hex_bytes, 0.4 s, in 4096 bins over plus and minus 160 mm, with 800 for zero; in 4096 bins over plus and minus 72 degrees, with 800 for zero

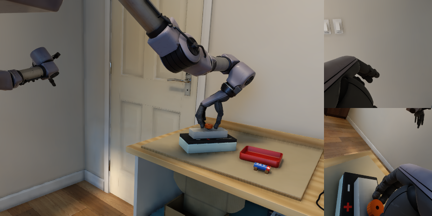R 194 246 953, 1 100 -1, -95 1 30, 34, tips 15 22 124, 23 71 126, 5 71 126, -13 71 122, -33 72 110. L -587 146 1309, 9 78 62, 87 24 -44, 96, tips 15 12 123, 26 -105 124, 5 -106 125, -16 -106 122, -40 -102 103. Base. Camera 1151, 1 20 98, 100 -5 0

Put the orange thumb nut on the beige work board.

7F4811800805804D90A4D800800800800800800800800800800800800800800800800800800800800800000800800800800800800800800800800800800800800800800800800
